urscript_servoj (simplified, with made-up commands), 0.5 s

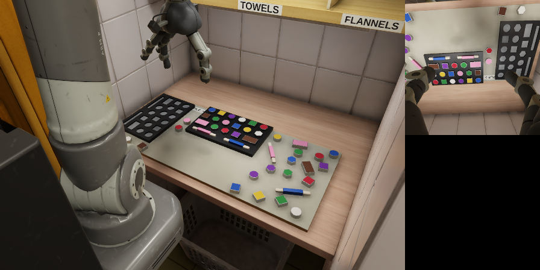R joints -25 -1 -9 112 -24 83 -91, 455 116 274, -1 0 -100, 11 99 0, 117, tips 0 -74 176, 30 124 157, 0 66 178, -30 124 157. Torso joints 728. Camera -145 -361 647, 64 45 -63, 55 -83 -4
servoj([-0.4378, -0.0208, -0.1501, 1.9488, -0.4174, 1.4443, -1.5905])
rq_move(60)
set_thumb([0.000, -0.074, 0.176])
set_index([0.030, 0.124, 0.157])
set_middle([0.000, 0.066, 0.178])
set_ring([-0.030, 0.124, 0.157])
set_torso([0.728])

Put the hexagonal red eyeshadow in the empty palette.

servoj([-0.4517, 0.0604, -0.1274, 2.0155, -0.3320, 1.2472, -1.3696])
rq_move(120)
set_thumb([0.000, -0.059, 0.176])
set_middle([0.000, 0.043, 0.178])
